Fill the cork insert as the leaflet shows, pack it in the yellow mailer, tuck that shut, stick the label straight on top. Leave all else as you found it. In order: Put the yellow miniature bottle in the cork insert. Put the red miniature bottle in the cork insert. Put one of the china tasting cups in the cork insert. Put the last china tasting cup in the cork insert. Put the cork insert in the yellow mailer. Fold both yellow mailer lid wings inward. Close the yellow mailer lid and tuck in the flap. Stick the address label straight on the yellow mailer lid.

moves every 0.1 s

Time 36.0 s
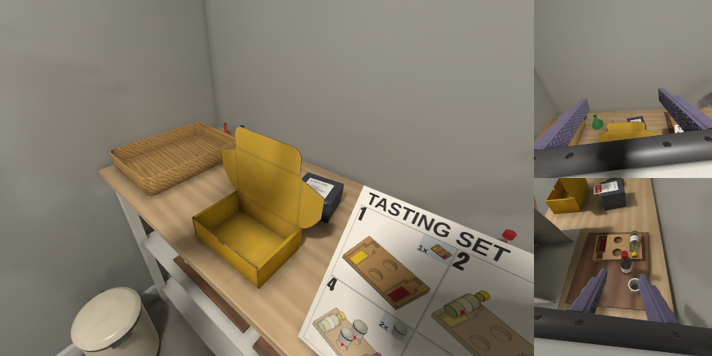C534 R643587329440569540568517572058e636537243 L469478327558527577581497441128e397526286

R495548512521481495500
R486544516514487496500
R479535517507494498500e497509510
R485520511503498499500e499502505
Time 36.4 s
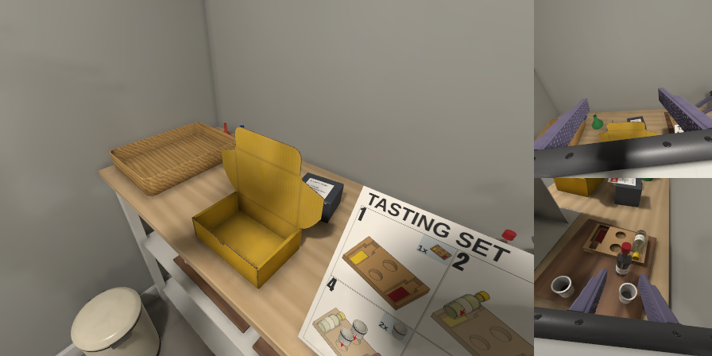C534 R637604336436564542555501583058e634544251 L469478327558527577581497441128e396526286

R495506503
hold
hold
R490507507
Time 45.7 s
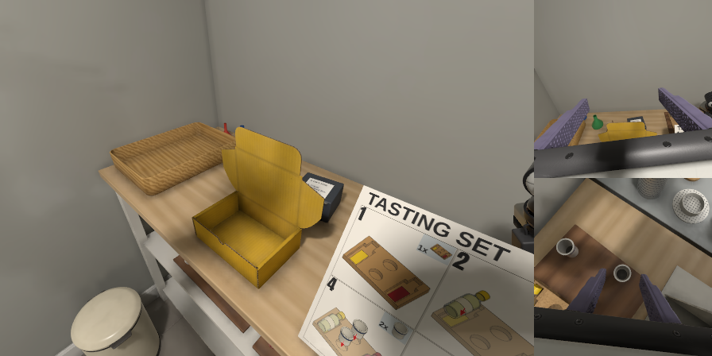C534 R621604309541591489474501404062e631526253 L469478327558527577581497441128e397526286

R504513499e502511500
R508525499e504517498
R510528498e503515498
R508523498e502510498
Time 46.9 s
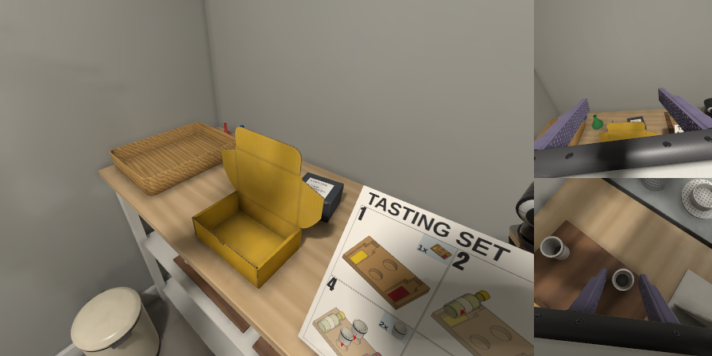C534 R625616308541591489473500404059e633534253 L469478327558527577581497441128e397526286

R500500500500500500497
hold
R500500500500500500497
hold
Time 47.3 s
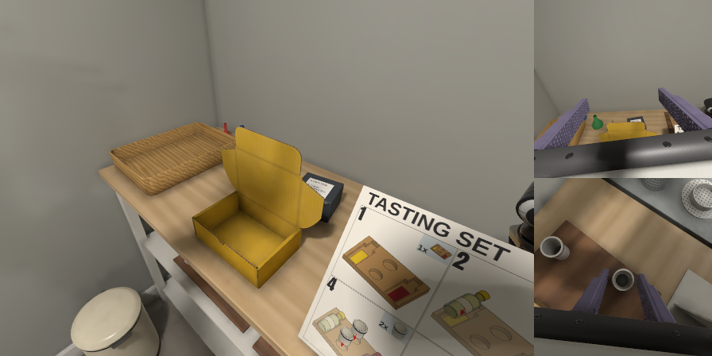C534 R625616308541591489473500404053e633534253 L469478327558527577581497441128e397526286

R500500500500500500497
hold
R500500500500500500497
hold
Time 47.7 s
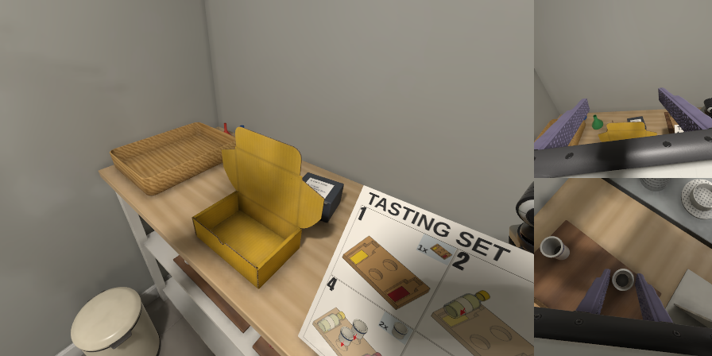C534 R625616308541591489473500404047e633534253 L469478327558527577581497441128e397526286

R500500500500500500497
hold
R500500500500500500497
hold
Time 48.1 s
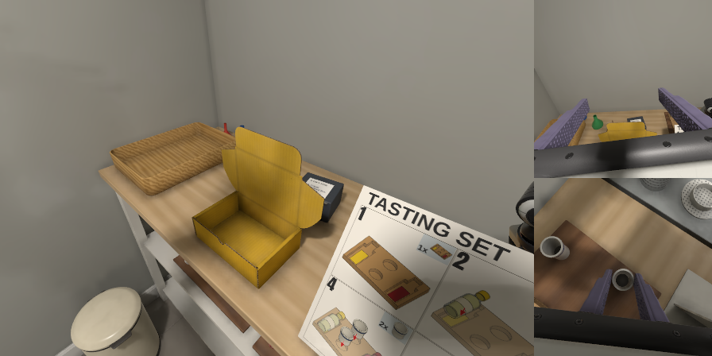C534 R625616308541591489473500404041e633534253 L469478327558527577581497441128e397526286

R500500500500500500497
hold
R500500500500500500497
hold
R500500500500500500497
hold
R500500500500500500497
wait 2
R500481500
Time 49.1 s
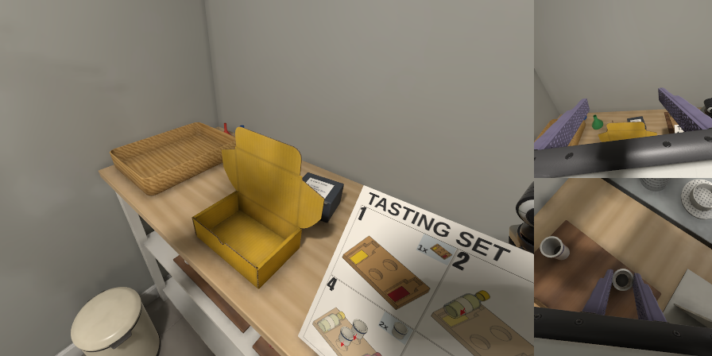C534 R625616308541591489473500404037e633534253 L469478327558527577581497441128e397526286

R499464504500497501500
R493467518500486502500
R487480533500475503500
R484489542500469503500
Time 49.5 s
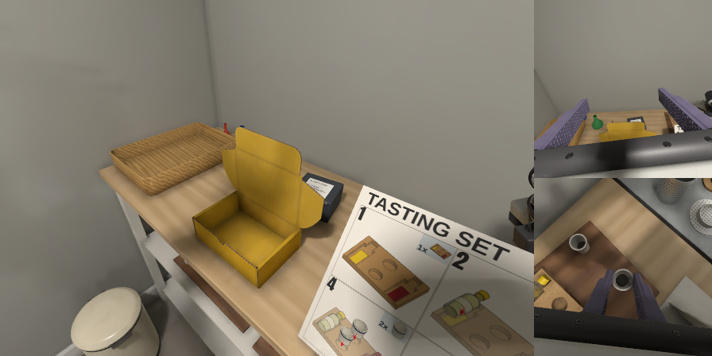C534 R622603316539592497493500400037e632531253 L469478327558527577581497441128e397526286

R483494544500467502500e492492515
R482496544501466501500e491491515
R482496545501466500500
R482497545502466498500
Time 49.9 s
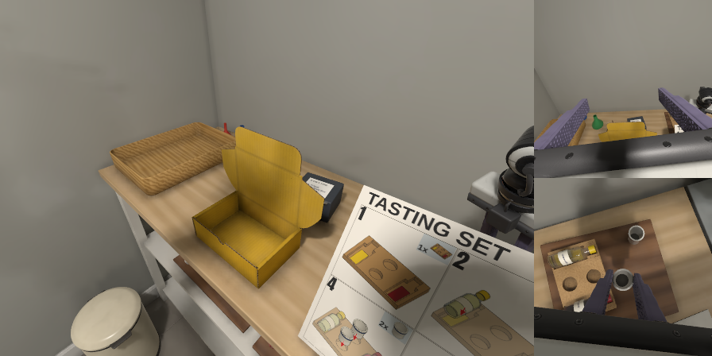C534 R614601335535593516542500409037e628527260 L469478327558527577581497441128e397526286

R483502542503468497500
R488518528502478498500
R494531514501489499500
R498524505501496499500
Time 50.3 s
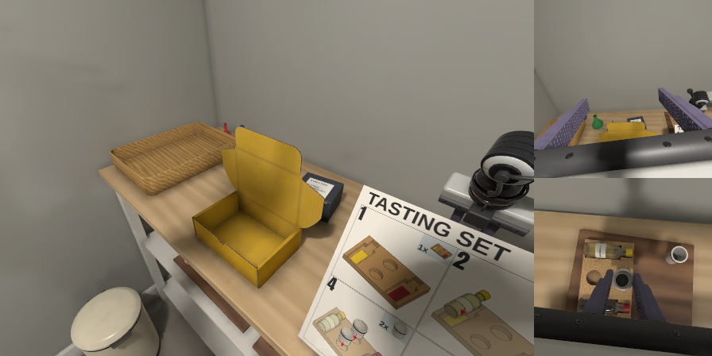C534 R609607347530591528570499428037e625529265 L469478327558527577581497441128e397526286

R500509501
hold
hold
R500506500500500501500
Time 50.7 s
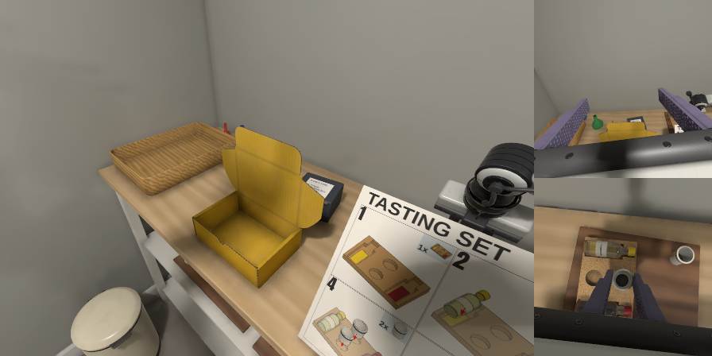C534 R609610348530591529570500429037e626530265 L469478327558527577581497441128e397526286

R500511500500499502500
R501512500
R500510500499500500511
R499506500
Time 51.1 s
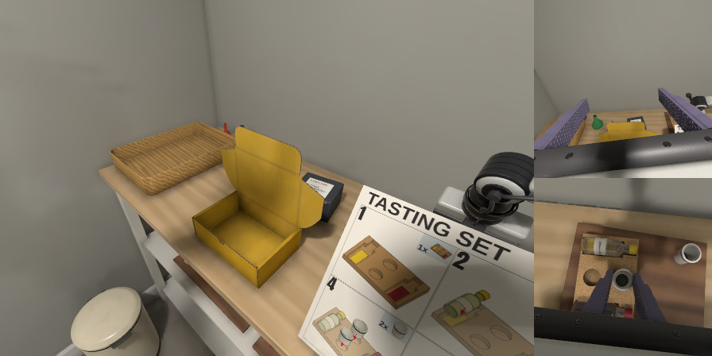C534 R609614348529591529571500429037e625532266 L469478327558527577581497441128e397526286

hold
hold
hold
hold
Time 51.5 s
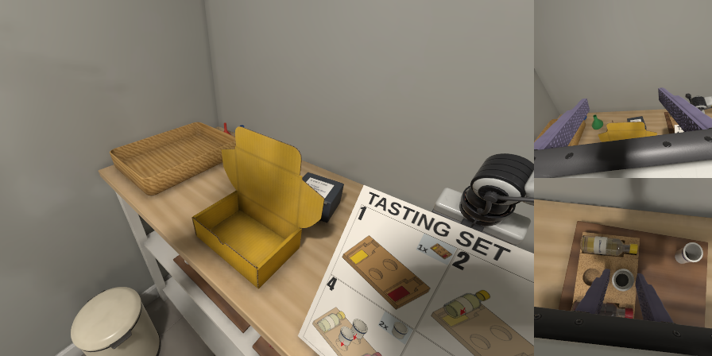C534 R609615348529591529571500429048e625532266 L469478327558527577581497441128e397526286

R499481497e502491495
R500462494500502499514e502485493
R510457488498509498500e502484492
R525463482496515497500
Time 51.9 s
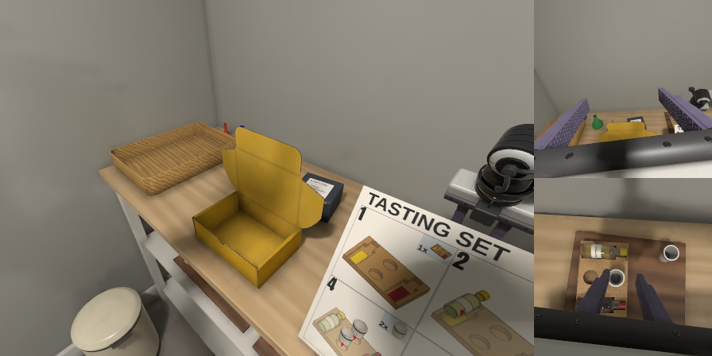C534 R612600344533591525564498424054e626527264 L469478327558527577581497441128e397526286

R540477482497512497500
R549490483500503499500
R552495482502494501500
R547498482503489502500
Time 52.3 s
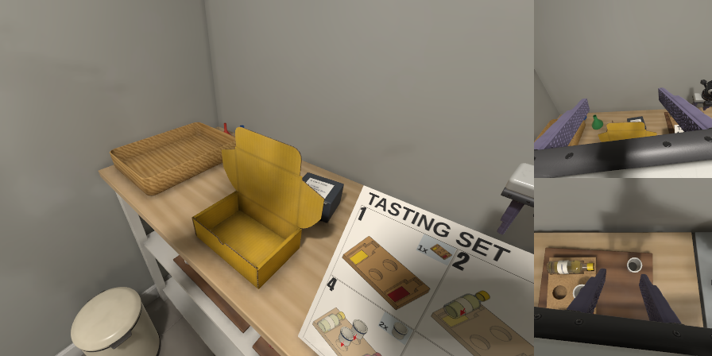C534 R630596337534591524562497422062e633530251 L469478327558527577580497441128e396526286

R534514490503490501500
R521531499502493501500
R510525502
R503509501
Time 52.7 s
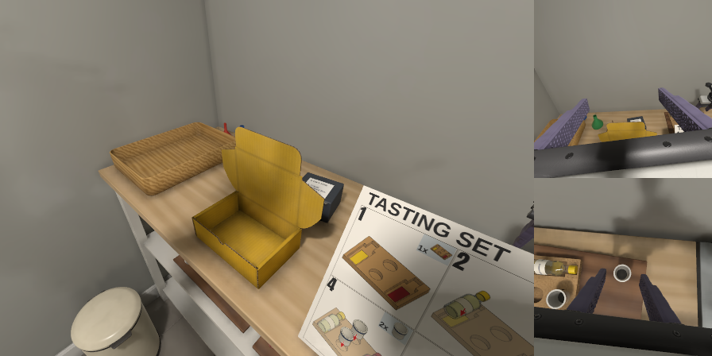C534 R640604335529591530570501429062e636535242 L469478327558527577581497441128e396526286

hold
hold
R500500500
hold
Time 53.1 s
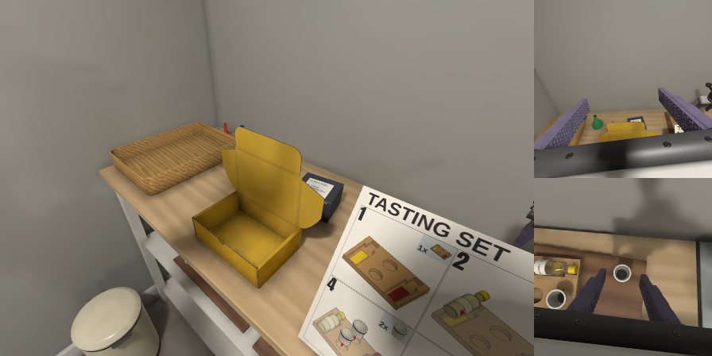C534 R640604335529591530570501429062e636535242 L469478327558527577581497441128e396526286

R502506501500500499500
R504518504
R505526506
R505526507e497499510
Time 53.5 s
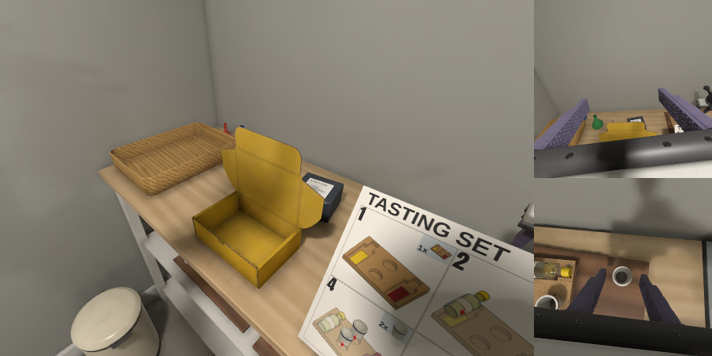C534 R642612337530591530570500429062e636536244 L469478327558527577581497441128e396526286

R504519505
R502508502
hold
hold
R500500500500500500497
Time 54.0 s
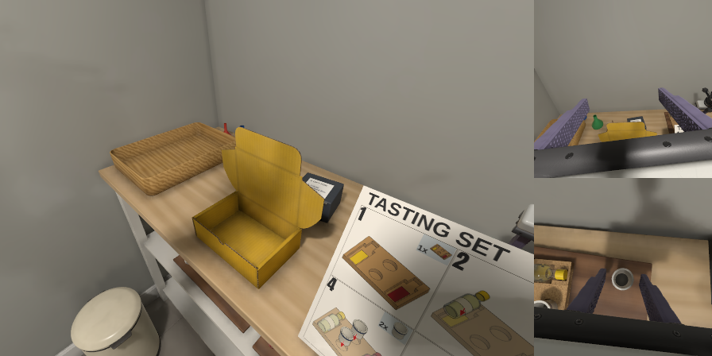C534 R643616338530591530570500429062e635536246 L469478327558527577581497441128e397526286

hold
hold
hold
R500500500500500500497
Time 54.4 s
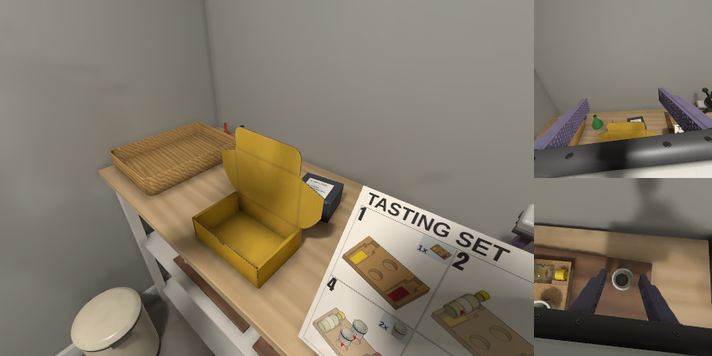C534 R643616338530591530570500429056e635536246 L469478327558527577581497441128e396526286

hold
R500499500500500500497
hold
R500500500500500500497
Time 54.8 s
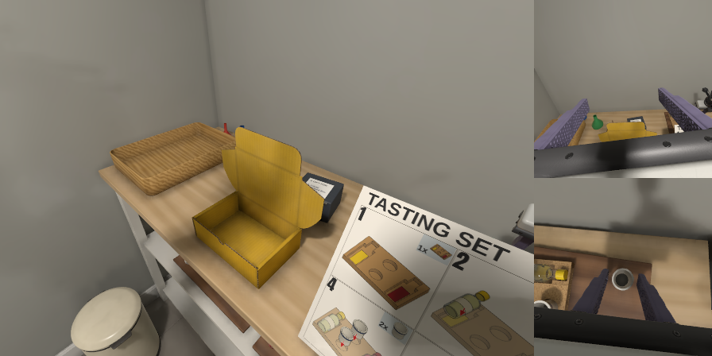C534 R643616338530591530570500429053e635536246 L469478327558527577581497441128e396526286

hold
R500500500500500500497
R500500500
R500500500500500500497
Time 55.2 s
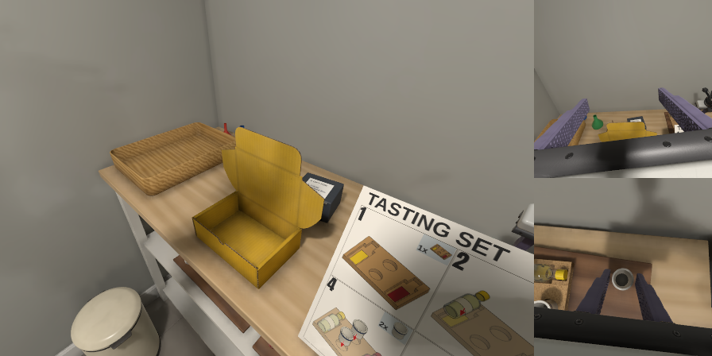C534 R643616338530591530570500429044e635536246 L469478327558527577581497441128e396526286

hold
R500500500500500500497
hold
R500500500500500500497
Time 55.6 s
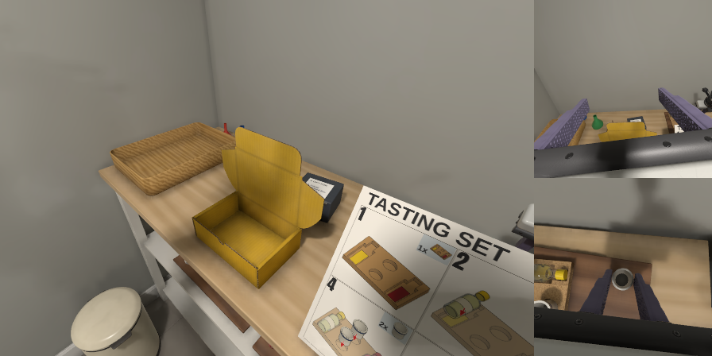C534 R643616338530591530570500429038e635536246 L469478327558527577581497441128e396526286

hold
R500500500500500500497
hold
R500500500500500500497
hold
hold
R500500500500500500497
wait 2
R500482500
R498464501500498500500
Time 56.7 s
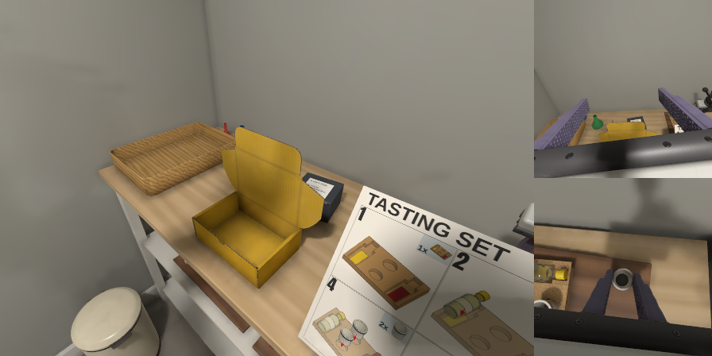C534 R643613338530591530570500429037e635536245 L469478327558527577581497441128e396526286

R488456505499492500500
R477457510497485501500
R466463516497478501500
R458472520498473501500e494486513
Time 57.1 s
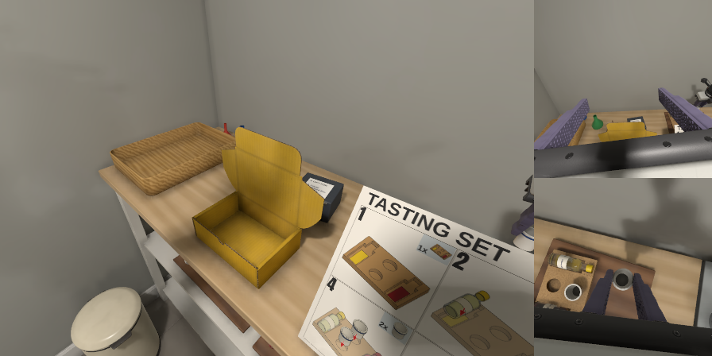C534 R633595342523592533584499445037e635532246 L469478327558527577581497441128e396526286

R454482521498469501500
R452491522499468501500
R451503522501468501500
R452512521502468501500
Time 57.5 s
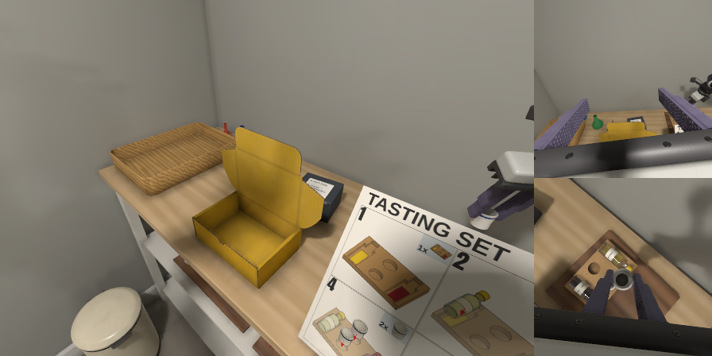C534 R613591351505592538599499490037e632528253 L469478327558527577581497441128e397526286

R458523518503471501500
R465532515504477501500
R478539509503486500500e496509511
R491539504501493500500e497508508
